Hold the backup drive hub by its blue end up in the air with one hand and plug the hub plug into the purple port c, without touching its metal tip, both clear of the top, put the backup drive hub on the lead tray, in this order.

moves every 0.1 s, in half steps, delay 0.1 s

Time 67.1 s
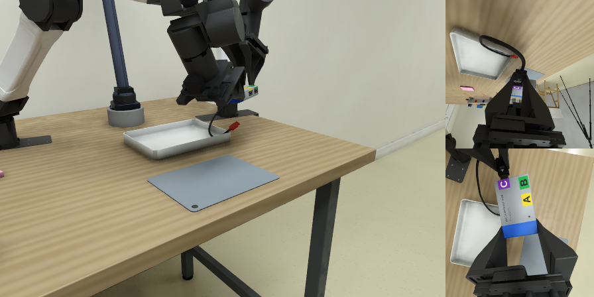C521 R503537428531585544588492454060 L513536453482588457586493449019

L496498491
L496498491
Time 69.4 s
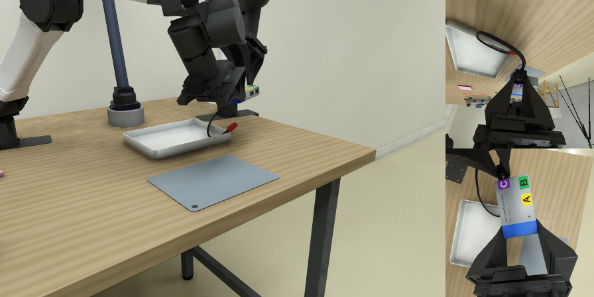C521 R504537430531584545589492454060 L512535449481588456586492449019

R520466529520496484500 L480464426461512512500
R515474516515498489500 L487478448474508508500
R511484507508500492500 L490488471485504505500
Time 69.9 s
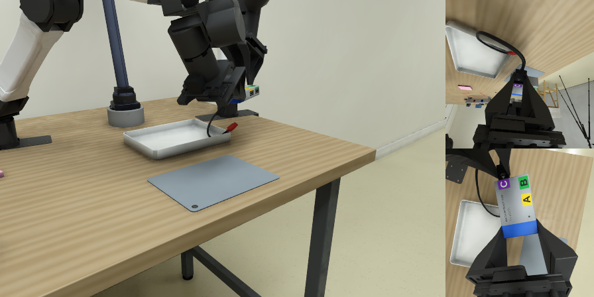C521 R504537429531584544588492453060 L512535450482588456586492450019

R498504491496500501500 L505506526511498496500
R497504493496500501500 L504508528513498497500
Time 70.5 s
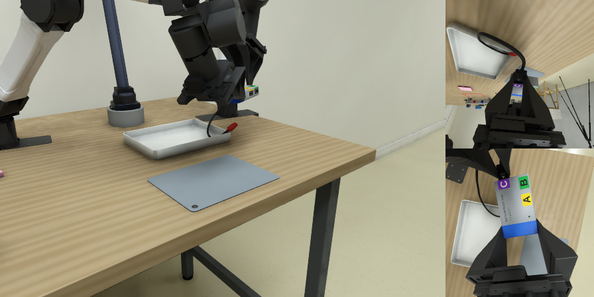C521 R504537429530585543588492453060 L512536451483589458586493450019

L497498493
hold
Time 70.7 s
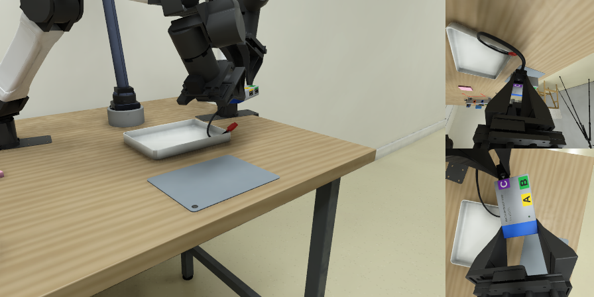C521 R504537429530585544588493453060 L512536451483589457586493450019

hold
R506494501 L499498496498500502517
hold
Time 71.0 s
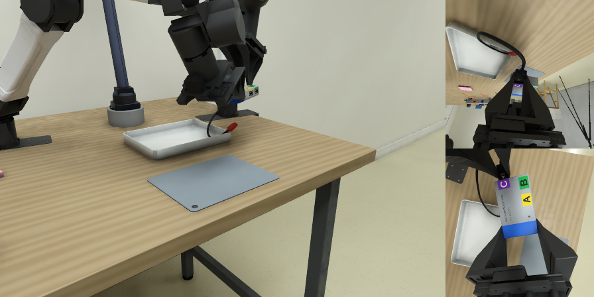C521 R504537429530585544588493453060 L512536451483589457586492450019

hold
hold
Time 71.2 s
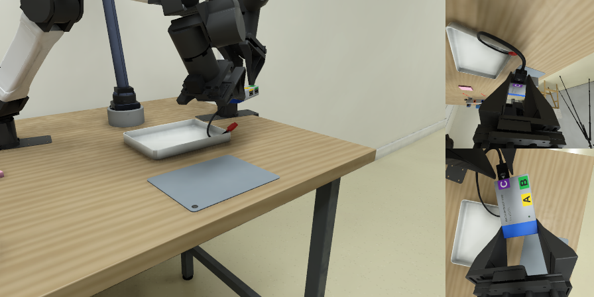C521 R504537428530585543588493453060 L512536451483589457586493450036

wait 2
L502490500
L508474512
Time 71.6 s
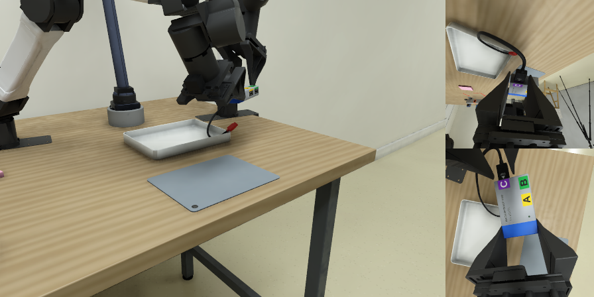C521 R504537428530585543588493453060 L512536451483589457586493450036

R497488505 L523456526
R479476512503502497500 L541440538
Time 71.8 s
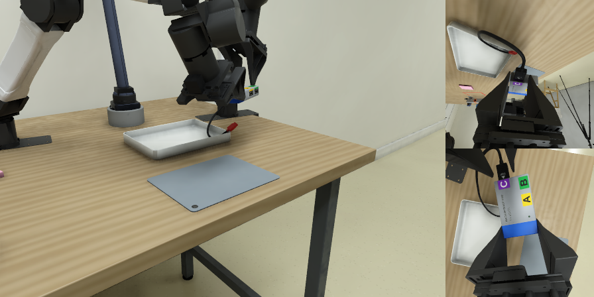C521 R504537428530585543588493453060 L513534452483588457586492450036

R453458518 L552436542
R428442527503504497500 L558442544
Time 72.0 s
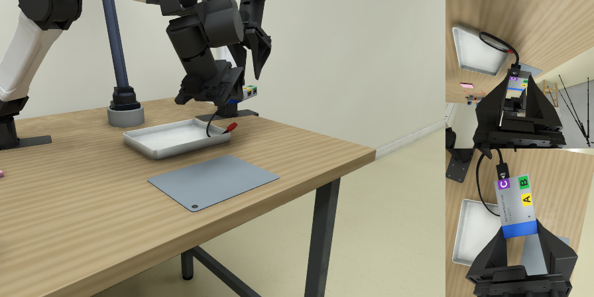C521 R502537429530585543588493453060 L516529455483588456586492450036

R410440535504506499500 L551456536
R400448537506508501500 L539466525
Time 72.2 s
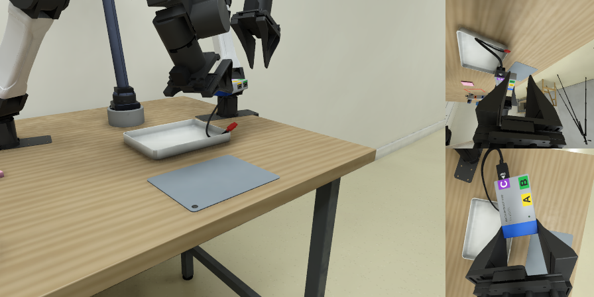C521 R495532431531585543587493452060 L522523459483588456586492450036

R395460540506508501500 L525478516
R390470541504508501500
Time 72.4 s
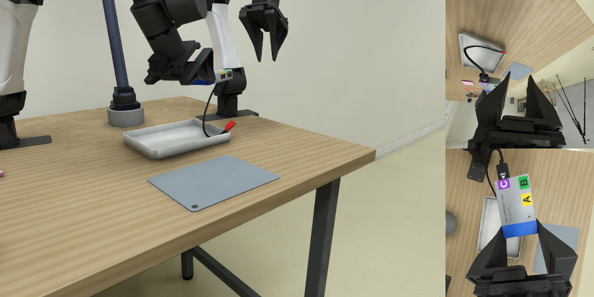C521 R485528434531585543586494450060 L526519461483588456586492450036

R390478543504508501500
R390482543506508501500
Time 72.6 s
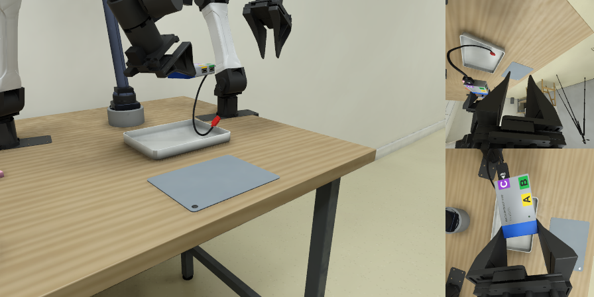C521 R475526438531585542585496448060 L528518462483588456586492450036

R400494537506508501500 L498498500
R416516528506506499500
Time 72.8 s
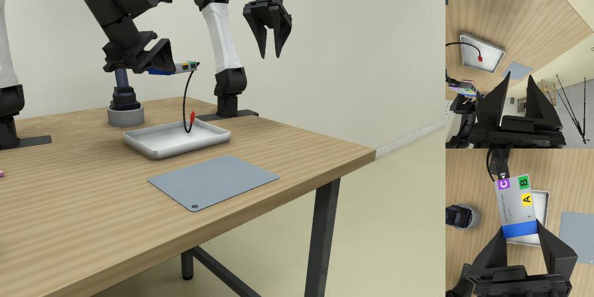C521 R464525441530585542584497445060 L528518462483588456586492450036

R452546514504506499500
R497574497
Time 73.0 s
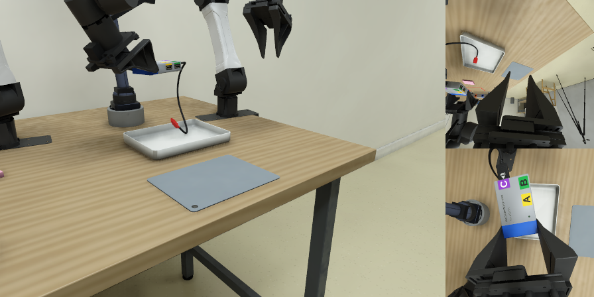C521 R455526444530585542582499443060 L528518462483588456586492450036

R531592482
R545602473
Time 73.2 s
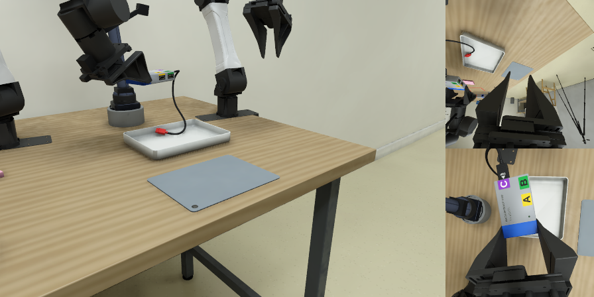C521 R453533444530586542582500442060 L528518462483588456586492450036

R545598471
R541588474
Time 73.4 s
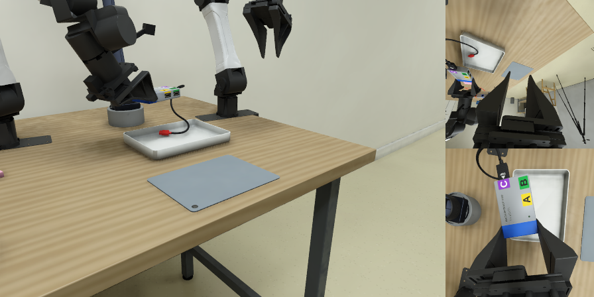C521 R456543441530586542581499442060 L528518462483588456586492450036

R537570480
R530550486
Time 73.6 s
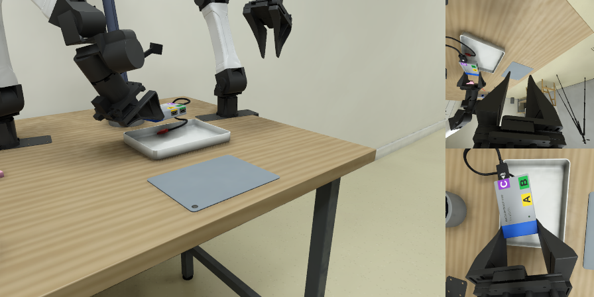C521 R460553438530586541581499442060 L528518462483588456586492450036

R524534493
R519524496
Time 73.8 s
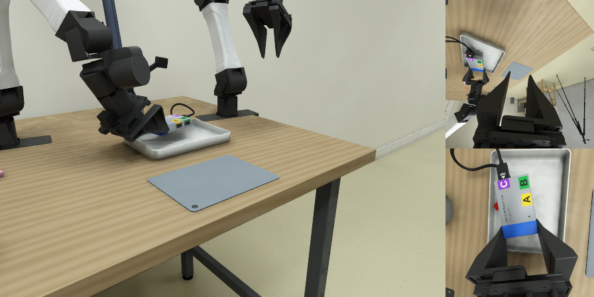C521 R462558436530586541581499442060 L528518462483588456586492450036

R515516499
R512510501
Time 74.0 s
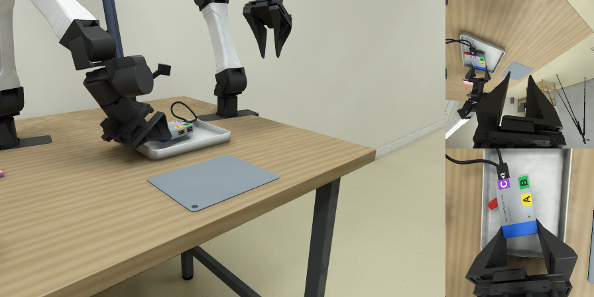C521 R464562435530586541581500442060 L528518462483588456586492450036

R510504502
hold
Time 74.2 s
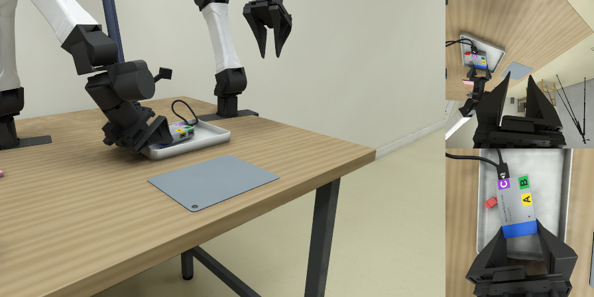C521 R464563435530586542581500442060 L528518462483588456586492450036

hold
hold
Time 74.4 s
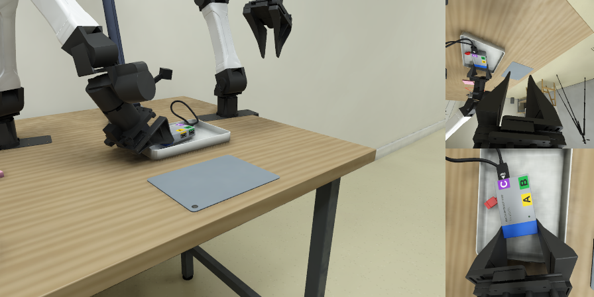C521 R464563435531585543581500442060 L528518462483588456586492450036

R506492499
R507484495501500496500
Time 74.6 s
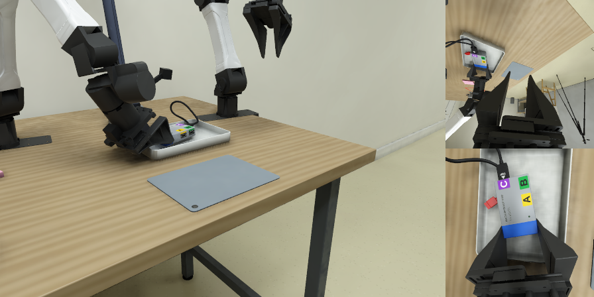C521 R464563435531585543581500442060 L528518462483588456586492450036

R514484485500508498500
R522488476500514498500
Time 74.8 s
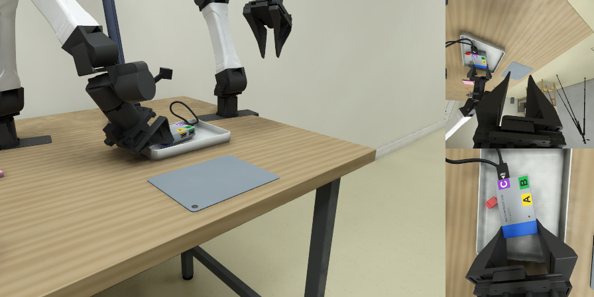C521 R465563435531585543581500442060 L528518462483588456586492450036

R521500478502514498500
R518510485503510497500
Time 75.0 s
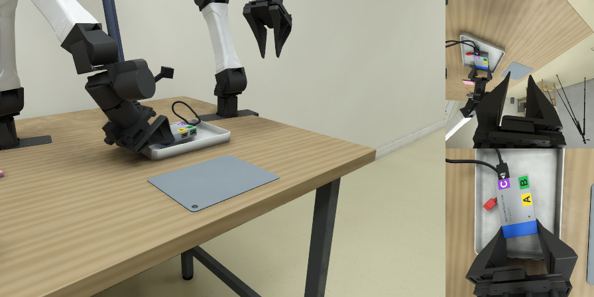C521 R466562433532586541579500438060 L528518462483588456586492450036

R512514492
R509512498
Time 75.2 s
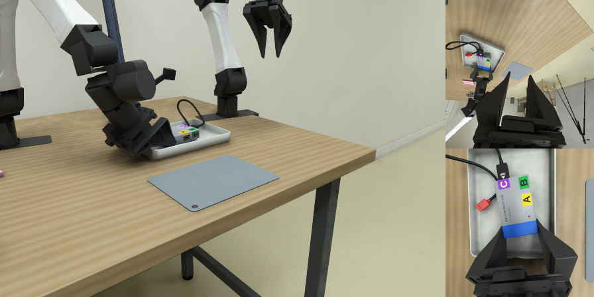C521 R467563431533585540576501435060 L528518462483588456586492450036

hold
R508512493
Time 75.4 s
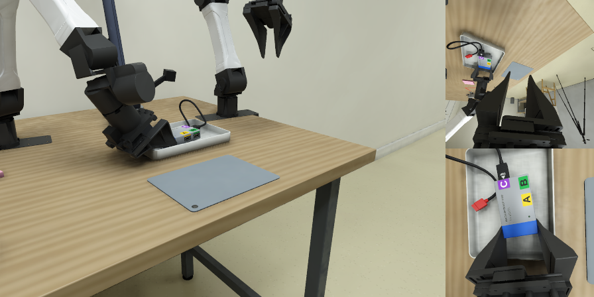C521 R467564432534584542576502435060 L528518462483588456586492450036

R506512493
hold
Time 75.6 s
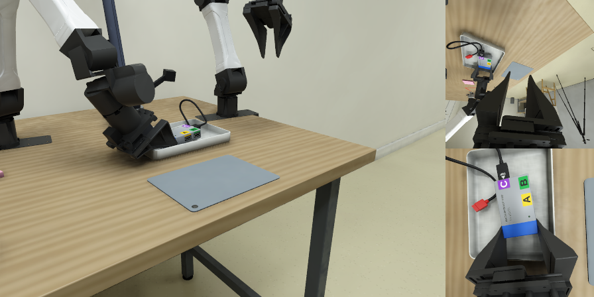C521 R467564432534584543576502435060 L528518462483588456586492450036

hold
R506506493
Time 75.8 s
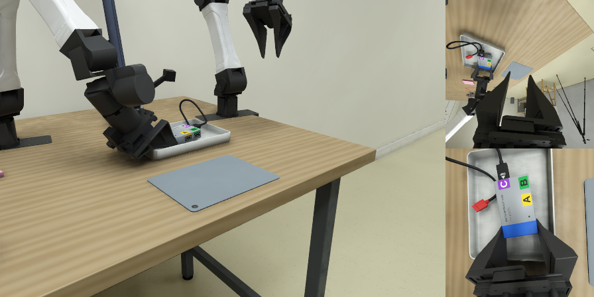C521 R467564432534583543576503435060 L528518462483588456586492450036

R507500495492500500500
R511502498489500504500
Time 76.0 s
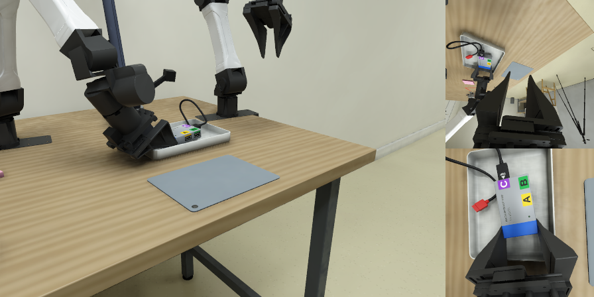C521 R468563432534584543576503435060 L528518462483588456586492450036

R516502503491500504500
R513504505
